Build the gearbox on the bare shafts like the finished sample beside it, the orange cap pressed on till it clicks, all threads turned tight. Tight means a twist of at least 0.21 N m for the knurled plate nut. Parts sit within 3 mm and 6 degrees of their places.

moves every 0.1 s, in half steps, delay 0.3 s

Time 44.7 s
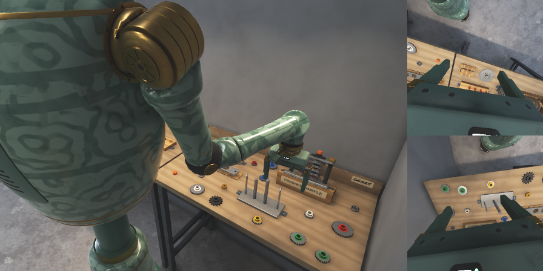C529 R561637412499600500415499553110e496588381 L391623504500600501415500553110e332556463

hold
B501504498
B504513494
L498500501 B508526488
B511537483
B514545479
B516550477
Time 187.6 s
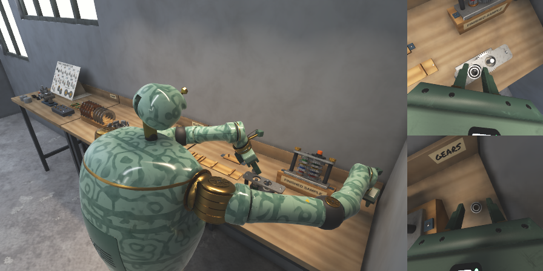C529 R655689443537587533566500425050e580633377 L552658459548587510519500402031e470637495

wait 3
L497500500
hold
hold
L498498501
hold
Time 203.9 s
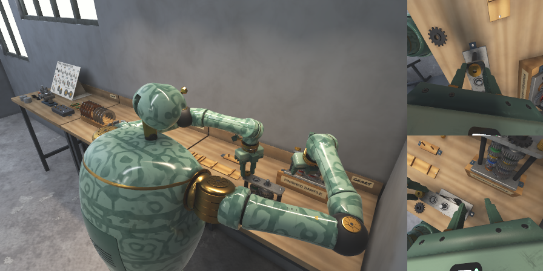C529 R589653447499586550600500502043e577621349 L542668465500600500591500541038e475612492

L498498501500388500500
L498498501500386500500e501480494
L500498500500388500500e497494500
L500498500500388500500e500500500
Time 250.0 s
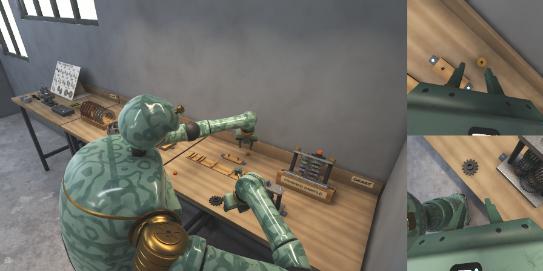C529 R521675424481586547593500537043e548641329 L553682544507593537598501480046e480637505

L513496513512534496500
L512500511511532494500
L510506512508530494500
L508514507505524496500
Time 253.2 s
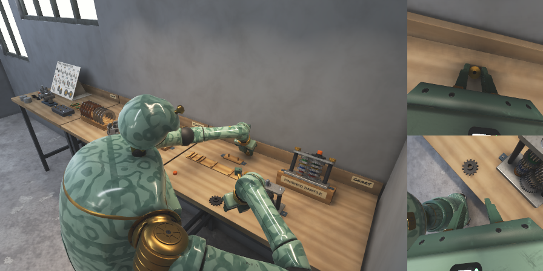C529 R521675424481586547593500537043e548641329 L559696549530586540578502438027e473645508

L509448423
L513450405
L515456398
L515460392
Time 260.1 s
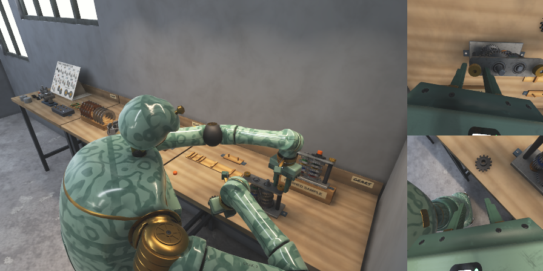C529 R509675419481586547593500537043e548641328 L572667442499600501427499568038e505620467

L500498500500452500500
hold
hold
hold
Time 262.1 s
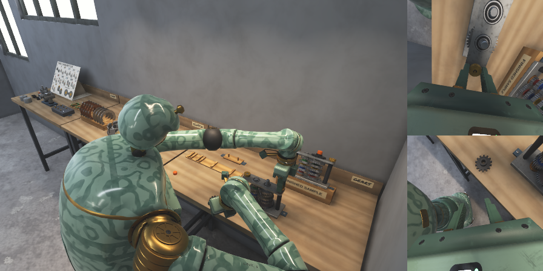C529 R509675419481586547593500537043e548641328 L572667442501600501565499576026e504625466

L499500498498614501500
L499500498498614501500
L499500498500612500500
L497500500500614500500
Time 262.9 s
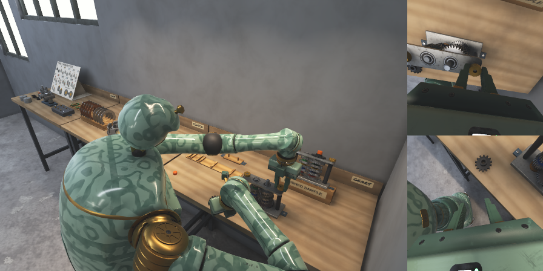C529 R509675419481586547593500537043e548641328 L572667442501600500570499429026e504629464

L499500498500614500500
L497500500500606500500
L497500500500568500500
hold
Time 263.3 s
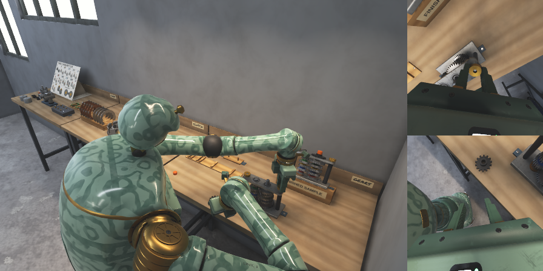C529 R509675419481586547593500537043e548641328 L572667442501600500505500400026e504631463

hold
hold
L499500498500454500512
L499500498501408502500
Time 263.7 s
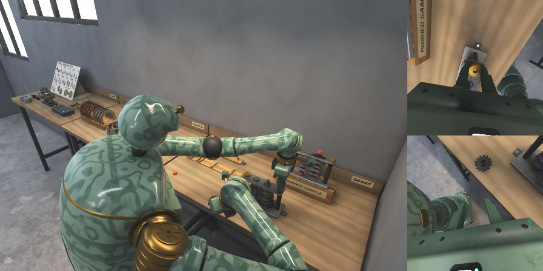C529 R509675419481586547593500537043e548641328 L572667442501600500447500415026e504632462

L497500500501388502500
L497500500500386500500
L498500501502386499500
L500498500502386499500
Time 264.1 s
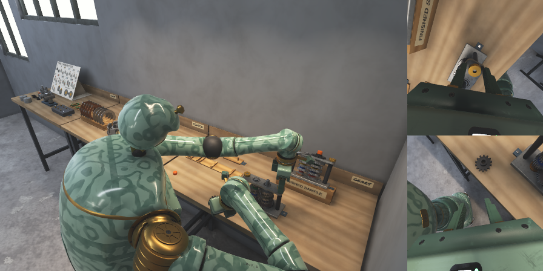C529 R509675419481586547593500537043e548641328 L572668442500600500476500403038e504631462

L500498500500388500500
L500498500500386500500
L498498501500386500500e500486513
L497498500500388500500
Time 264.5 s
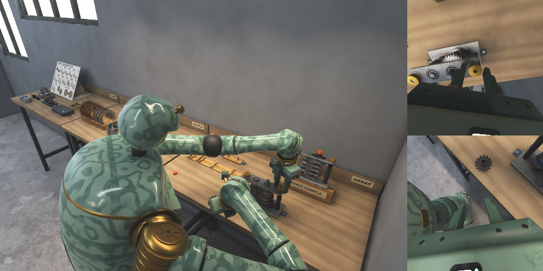C529 R509675419481586547593500537043e548641328 L572668442501600500556500417038e504630463

L498498501500388500500
L499498498500388500500
L500498500500388500500
L500498500500386500500
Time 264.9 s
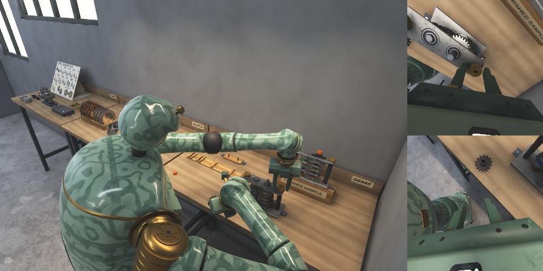C529 R509676419481586547593500537043e548641328 L572668442500600500599500486038e505628465

L498500501500388500500
L497500500500388500500
L499498498500388500500
L499498498500388500500
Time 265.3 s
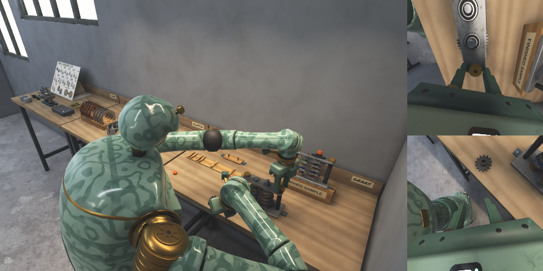C529 R509675419481586547593500537043e548641328 L572668442500600500578500563038e505625466

L499498498500386500500
L498498501500388500500
L498498501500388500500
L500498500500388500500
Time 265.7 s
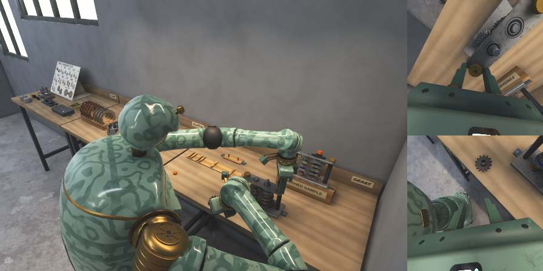C529 R509675419481586547593500537043e548641328 L572668442500600500517500599038e505623467

L500498500500386500500
L499500498500388500500
L498498501502388499500
L497498500500394500500
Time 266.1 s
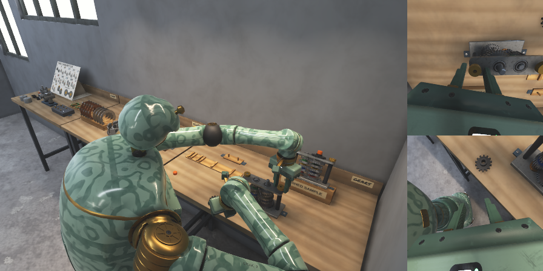C529 R509675419481586547593500537043e548641328 L572668442500600500439500579038e505620468

L498498501500432500500
L500500500500474500500
hold
hold
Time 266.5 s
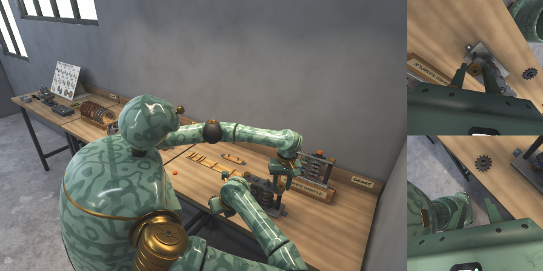C529 R509675419481586547593500537043e548641328 L572668442500600501400500510038e504617469

L499498498500546500462
L499498498500592500500
L499500498499614498500
L499500498499614498500
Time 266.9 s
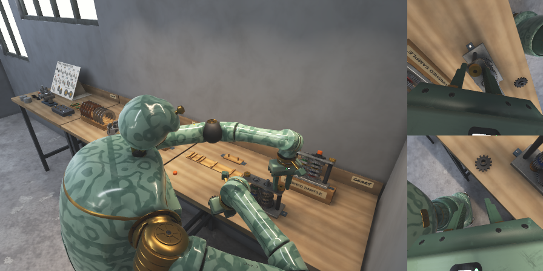C529 R509675419481586547593500537043e548641328 L572668442500600500401500489038e504617468

L497500500500614500500e500508500
L497500500500614500500
L499500498498612501500
L499500498500612500500
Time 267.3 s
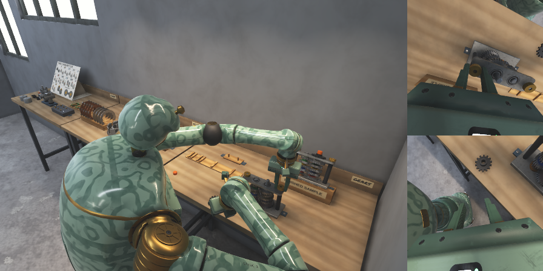C529 R509675419481586547593500537043e548641328 L572668442501600500419500559027e504620468

L499500498500614500500
L499500498500612500500
L499500498500612500500
L499500498498614501500
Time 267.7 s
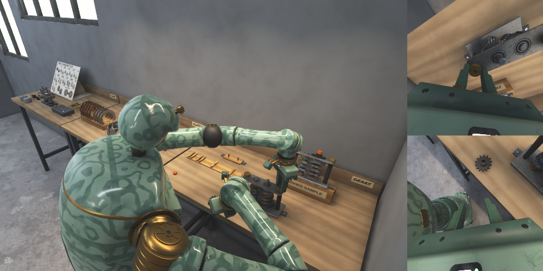C529 R509675419481586547593500537043e548641328 L572668442501600500488500599026e504622468

L499500498500612500500
L499500498500614500500
L499500498498614501500
L499500498500612500500
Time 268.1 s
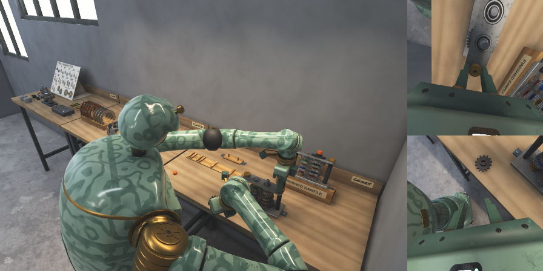C529 R509675419481586547593500537043e548641328 L572668442501600500565499576026e504625467

L499500498500612500500
L499500498500614500500
L499500498500612500500
L499500498501614502500
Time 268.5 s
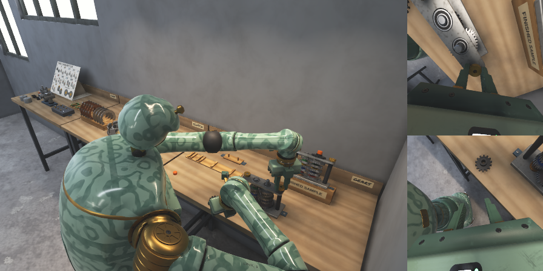C529 R509675419481586547593500537043e548641328 L572668442501600500600499504026e504627466

L499500498500614500500
L499500498500614500500
L499500498500612500500
L499500498500612500500
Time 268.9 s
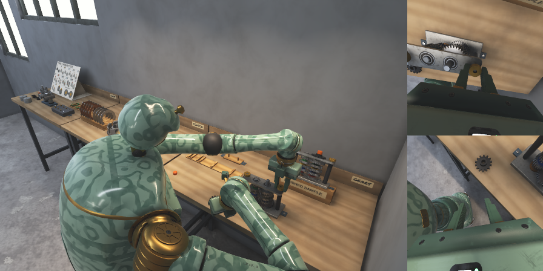C529 R509675419481586547593500537043e548641328 L572668442501600500578499437026e504630464

L499500498500612500500
L499500498500606500500
L499500498500568500500
L499500498500526500500
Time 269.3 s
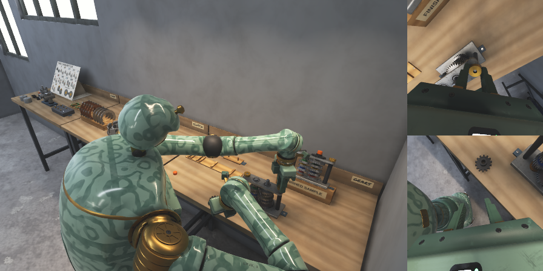C529 R509675419481586547593500537043e548641328 L572668442501600500496500400026e504631463

hold
hold
L499500498500452500512
L499500498500406500500
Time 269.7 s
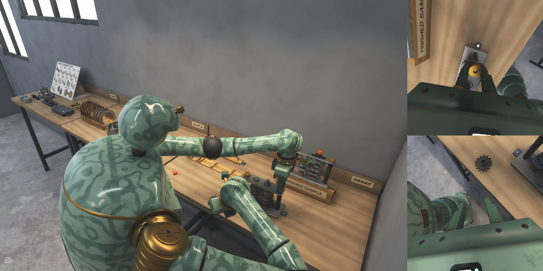C529 R509675419481586547593500537043e548641328 L572668442501600500448501415026e504632462

L498498501500386500500
L498498501500388500500
L498498501500388500500
L499498498500388500500
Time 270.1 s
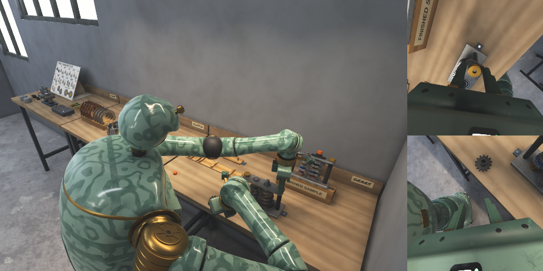C529 R509675419481586547593500537043e548641328 L572668442501600500477500403038e504632462

L499498498500386500500
L498498501500386500500
L498500501500388500500
L498500501500388500500
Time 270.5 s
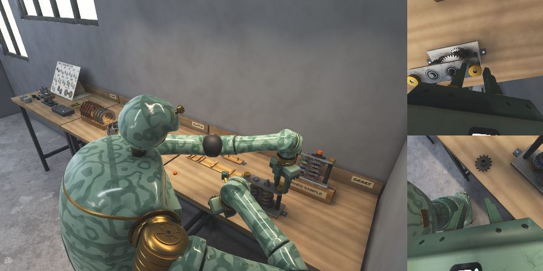C529 R509675419481586547593500537043e548641328 L572668442501600500556500417038e504630464

L500498500501386502500
L499498498500388500500
L499498498500386500500
L498500501500386500500e500484510
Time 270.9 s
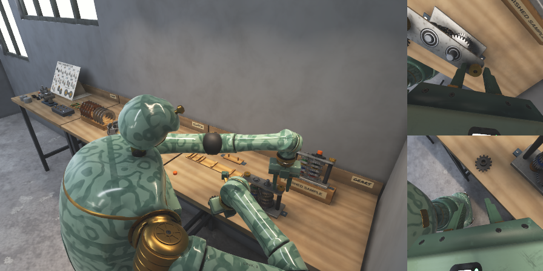C529 R509675419481586547593500537043e548641328 L572668442501600500599499485038e504629465

L500498500500388500500
L499498498500388500500
L497498500500386500500
L498500501500386500500
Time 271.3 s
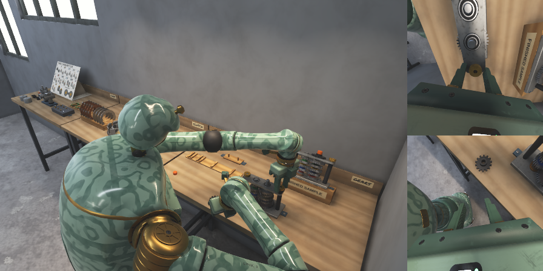C529 R509675419481586547593500537043e548641328 L572668442501600501578499563038e505626466

L500498500500388500500
L500498500500386500500
L499498498500386500500
L497498500500386500500
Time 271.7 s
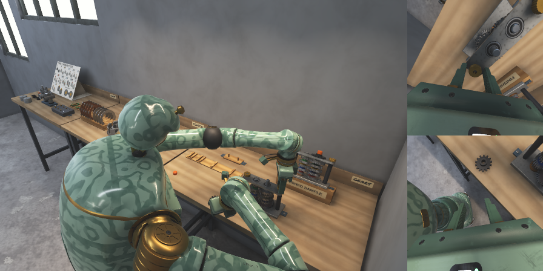C529 R509675419481586547593500537043e548641328 L572668442500600501517499599038e505623467

L497498500500388500500
L500500500500388500500
L500498500502390499500
L499498498502394499500
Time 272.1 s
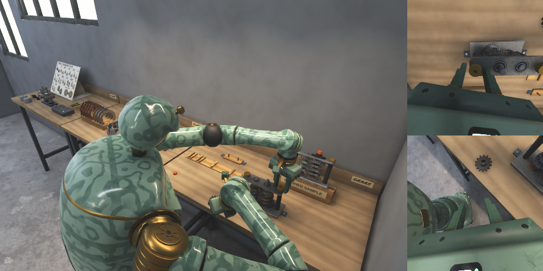C529 R509675419481586547593500537043e548641328 L572668442500600500431500572038e505620468

L498498501500432500500
L498498501499474498500
hold
hold
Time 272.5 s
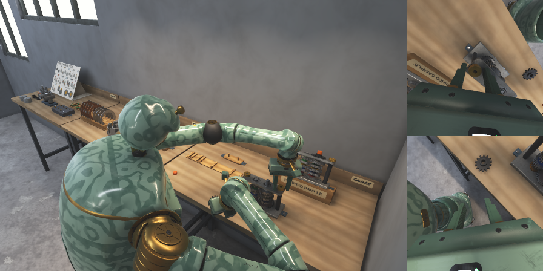C529 R509675419481586547593500537043e548641328 L572668442500600501400500510038e505618468

L499500498500548500462
L499500498500592500500
L499500498500612500500
L499500498500614500500
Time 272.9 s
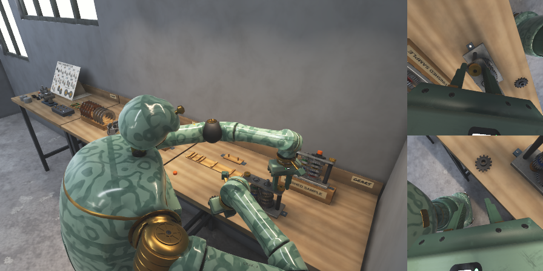C529 R509675419481586547593500537043e548641328 L572668442501600500401501489038e504617469

L499500498500614500500
L499500498500614500500
L497500500500612500500
L497500500500612500500
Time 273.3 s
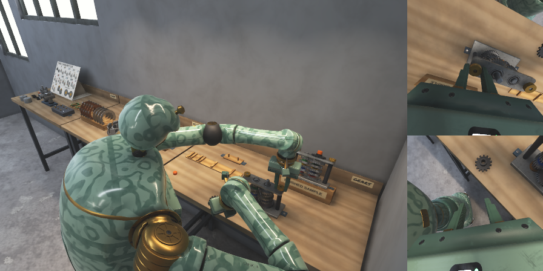C529 R509675419481586547593500537043e548641328 L572668442501600500413501550027e504620469

L497500500501614502500
L497500500501614502500
L497500500500614500500
L497500500500612500500
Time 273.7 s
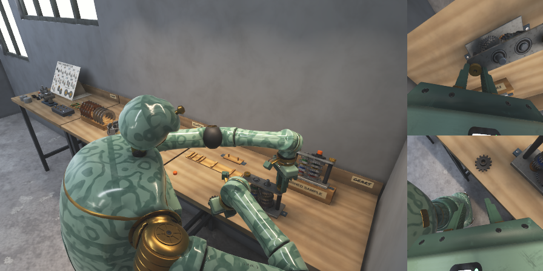C529 R509675419481586547593500537043e548641328 L572668442501600500478500598027e504623468

L497500500501612502500
L497500500500612500500
L497500500500612500500
L498500501500614500500
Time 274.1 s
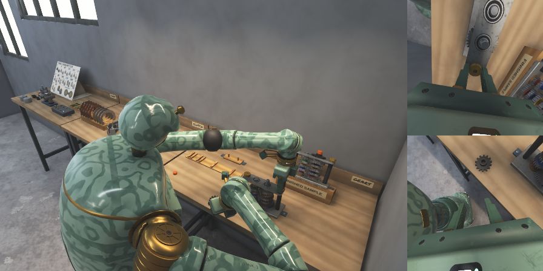C529 R509675419481586547593500537043e548641328 L572668442501600500557499582027e505626467

L498500501500614500500
L498500501500612500500
L498500501500612500500
L498500501500612500500
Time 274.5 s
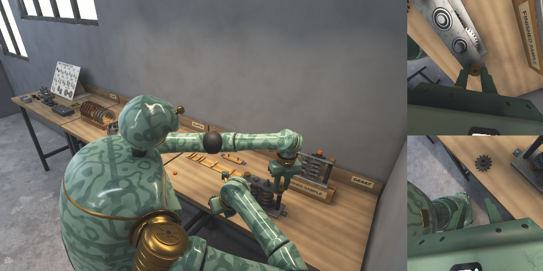C529 R509675419481586547593500537043e548641328 L572668442501600500600499503027e504628465

L498500501500612500500
L500500500500612500500
L500500500500614500500
L500500500500614500500
